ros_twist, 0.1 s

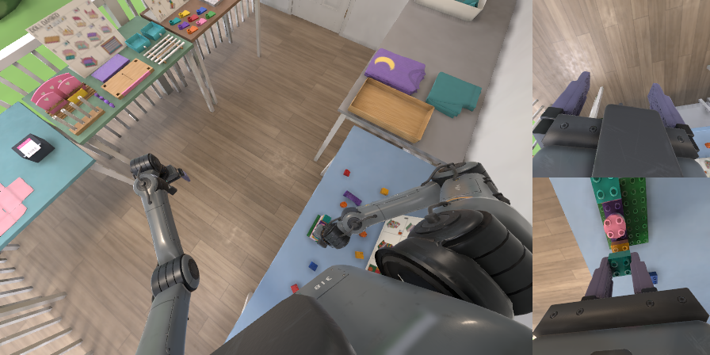R 83 -239 879, 0 0 -100, -91 -41 0, 31. L 607 188 980, 0 0 -100, 0 -100 0, 94. Base. Camera 205 -28 1731, 27 -17 -95, -53 -85 0

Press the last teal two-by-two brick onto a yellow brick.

right_twist: {linear: {x: -0.001, y: -0.002, z: -0.063}, angular: {x: 0.03, y: -0.02, z: 0.04}}
right_gripper: {position: 0.000}
left_twist: {linear: {x: 0.000, y: 0.000, z: 0.000}, angular: {x: 0.00, y: 0.00, z: 0.00}}
left_gripper: {position: 0.094}
cmd_vel: {linear: {x: 0.000, y: 0.000}, angular: {z: 0.00}}
